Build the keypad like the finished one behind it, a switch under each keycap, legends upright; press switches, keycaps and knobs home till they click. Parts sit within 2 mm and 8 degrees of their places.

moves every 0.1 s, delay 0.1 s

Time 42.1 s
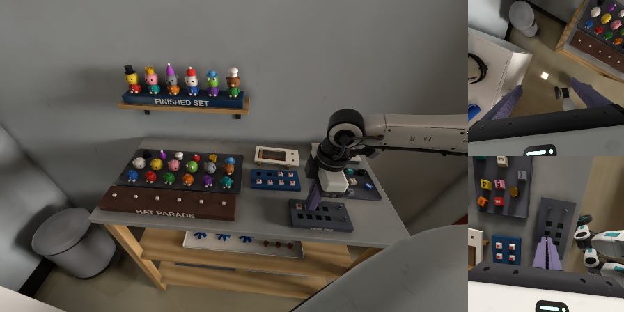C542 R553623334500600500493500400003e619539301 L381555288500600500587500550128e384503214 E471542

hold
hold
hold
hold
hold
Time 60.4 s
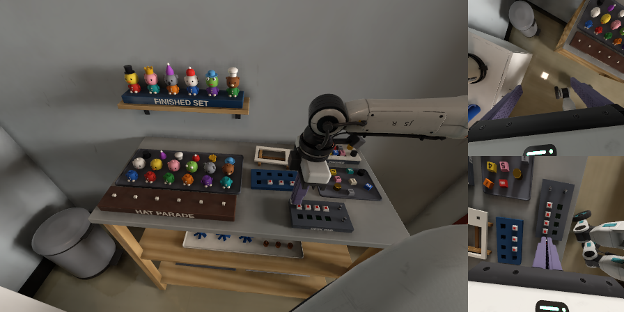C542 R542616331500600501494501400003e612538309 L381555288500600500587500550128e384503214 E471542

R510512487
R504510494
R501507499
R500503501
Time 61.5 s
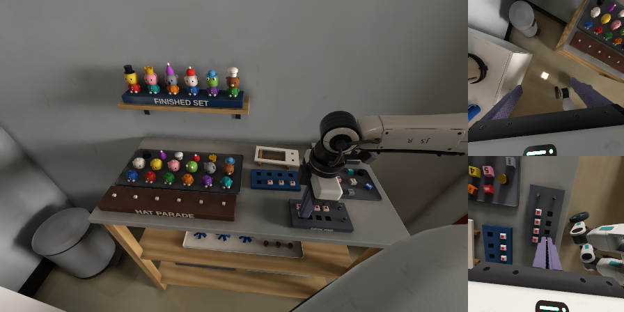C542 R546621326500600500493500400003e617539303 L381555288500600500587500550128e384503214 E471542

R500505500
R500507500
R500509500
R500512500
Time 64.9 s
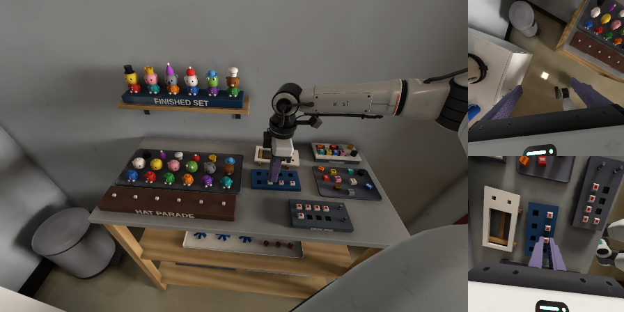C542 R529621358500600500495500400013e594537323 L381555288500600500587500550128e384503214 E471542

R500506500
R499511500500499500500
R499510499
R500505500
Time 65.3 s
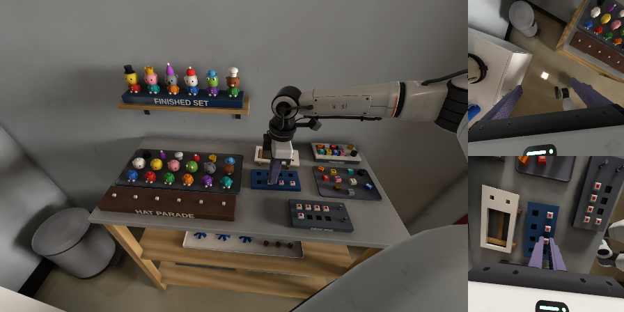C542 R529623358500600500496500400013e593537323 L381555288500600500587500550128e384503214 E471542

R501502500
hold
hold
R500500500500500500487
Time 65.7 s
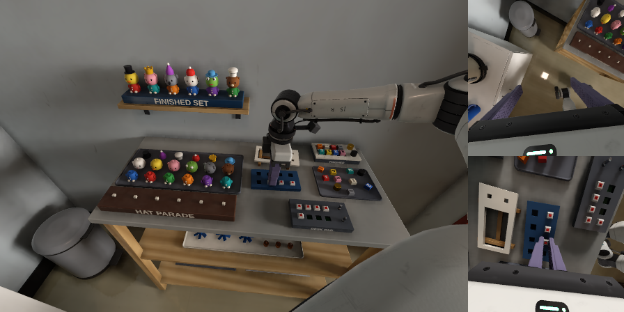C542 R529625358500600500496500400013e593538323 L381555288500600500587500550128e384503214 E471542

hold
hold
hold
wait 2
R500493500
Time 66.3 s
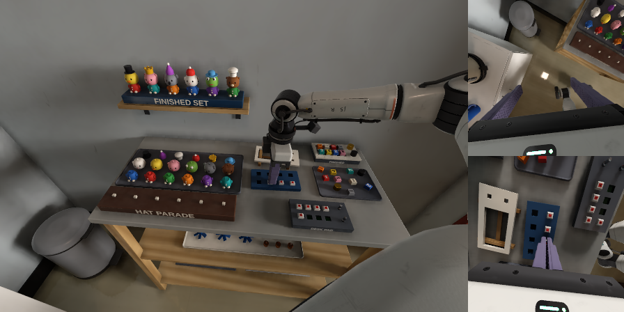C542 R529625358500600500496500400003e593538323 L381555288500600500587500550128e384503214 E471542

R500486499
R504481495
R509481488
R517486476500501500500
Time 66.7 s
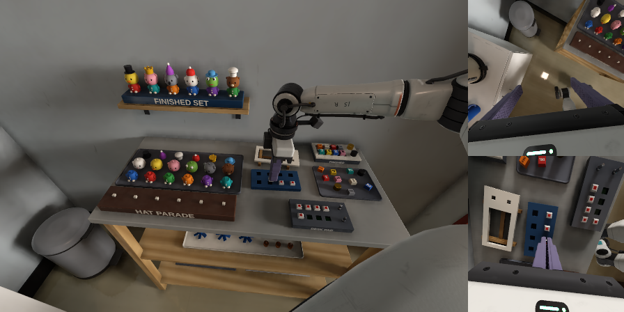C542 R530619357500600500496500400003e595537322 L381555288500600500587500550128e384503214 E471542

R524492465
R529496460499501500500
R530500458499501499500
R529503459499501499500
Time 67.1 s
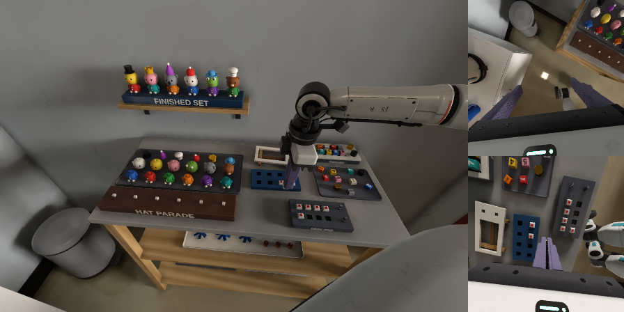C542 R540615343500600501495501400003e608537313 L381555288500600500587500550128e384503214 E471542

R527505463499502500500
R520509473
R512513483
R505512493
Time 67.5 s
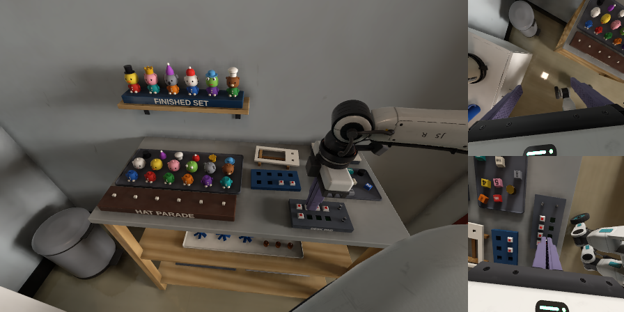C542 R551617328499600501493501400003e620539298 L381555288500600500587500550128e384503214 E471542

R501508499
hold
R500501500
hold
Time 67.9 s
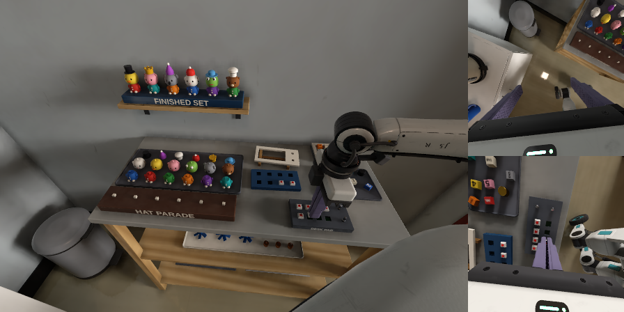C542 R553621326500600500493500400003e621540297 L381555288500600500587500550128e384503214 E471542

hold
R499501500
R499503500
R500504500
R500505500
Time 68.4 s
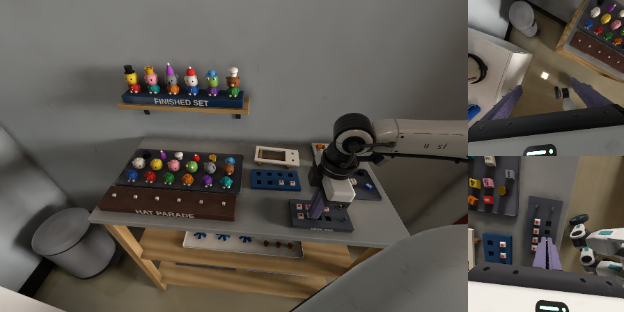C542 R553622326500600500493500400003e621540297 L381555288500600500587500550128e384503214 E471542

R500507500
R500509500
R500512500
R500515500
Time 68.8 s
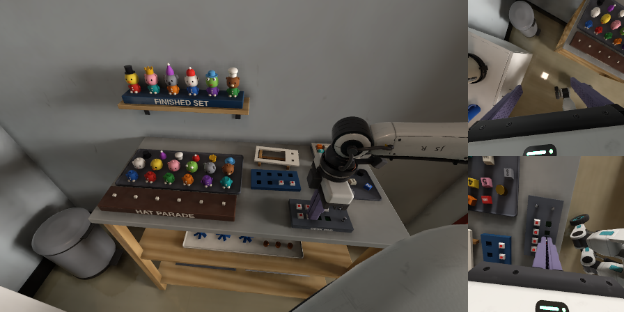C542 R553624327500600501493501400003e621540298 L381555288500600500587500550128e384503215 E471542

R500516500
hold
hold
R500508500
R500501500499500500510
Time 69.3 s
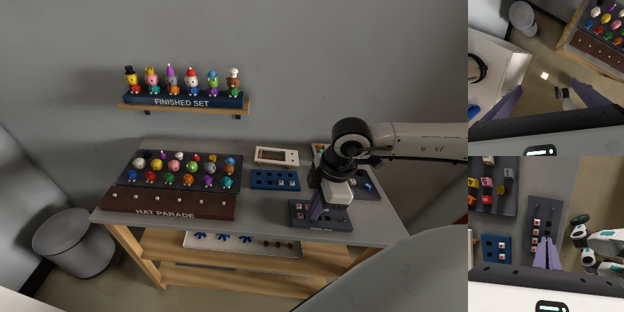C542 R553624327500600501493501400003e621540299 L381555288500600500587500550128e384503215 E471542

R500500500
hold
hold
hold
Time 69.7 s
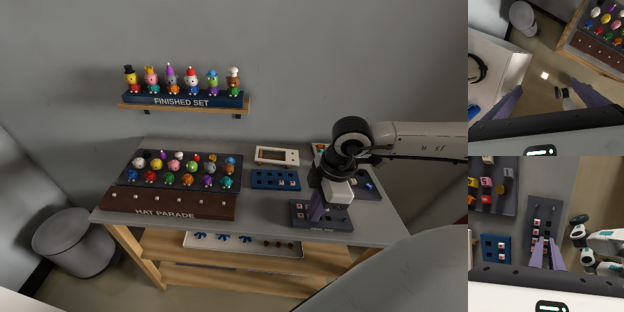C542 R553623326500600500493500400013e621540298 L381555288500600500587500550128e384503214 E471542

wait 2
R500491500
R500483501
R498484505
R495491511
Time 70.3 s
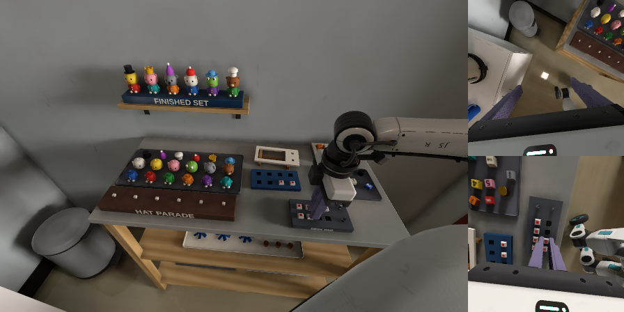C542 R553620326500600500493500400013e621540297 L381555288500600500587500550128e384503214 E471542

R489495524
R485498534500499500500e480494527 Le500500499
R482499539
R482499542501499500500
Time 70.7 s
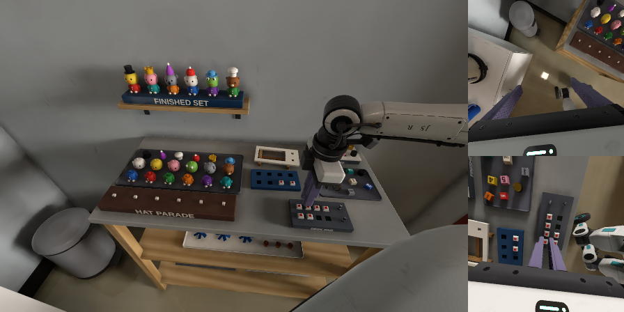C542 R548617336500600500493500400013e616538305 L381555288500600500587500550128e384503214 E471542

R482502540
R484503536500499500500
R488506526
R493509516501499500500
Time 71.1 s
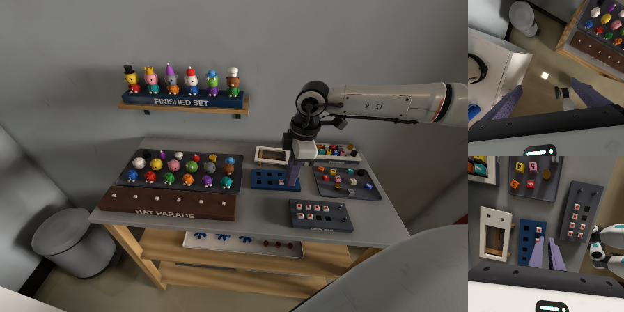C542 R541617351500600499495499400013e604536316 L381555288500600500587500550128e384503214 E471542

R497508507
R500506502
hold
R500501500
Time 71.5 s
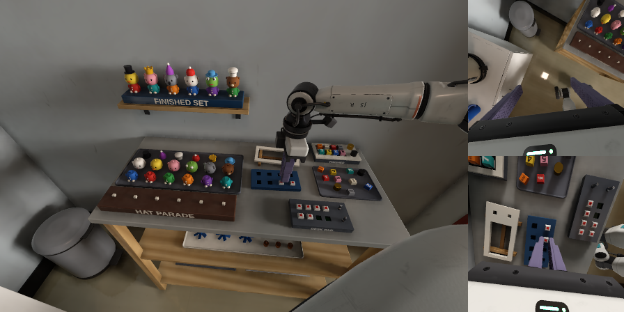C542 R538621358500600500496500400013e600537319 L381555288500600500587500550128e384503214 E471542

hold
hold
R500506500
R500511500500499500500
R500510500
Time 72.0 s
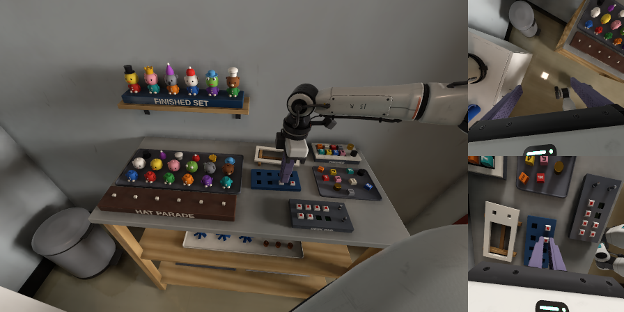C542 R538622358500600500496500400013e600537319 L381555288500600500587500550128e384503214 E471542

R500505500
R500502500
hold
hold
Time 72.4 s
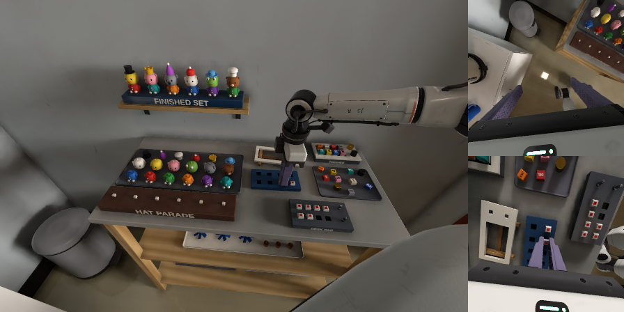C542 R538625358500600500497500400013e600538319 L381555288500600500587500550128e384503214 E471542

R500500500500500500487
hold
hold
hold
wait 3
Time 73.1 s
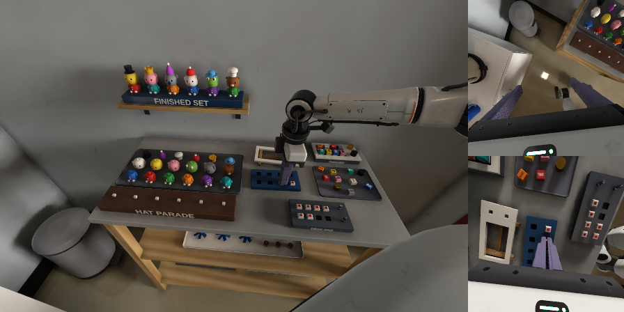C542 R538625358500600500497500400003e600538319 L381555288500600500587500550128e384503214 E471542

hold
R500493500
R501486499
R503482494
R508481487
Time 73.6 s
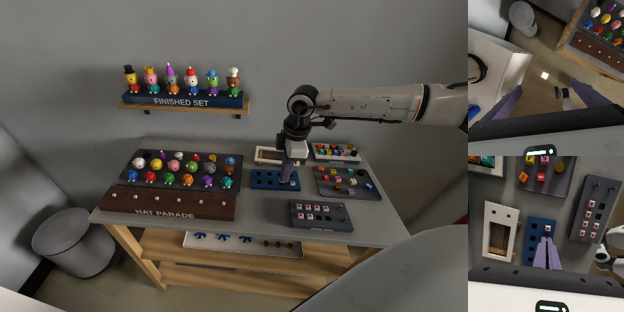C542 R538621357500600500497500400003e600537319 L381555288500600500587500550128e384503214 E471542

R515485477500501500500
R521492467
R525497460499502500500
R526500457
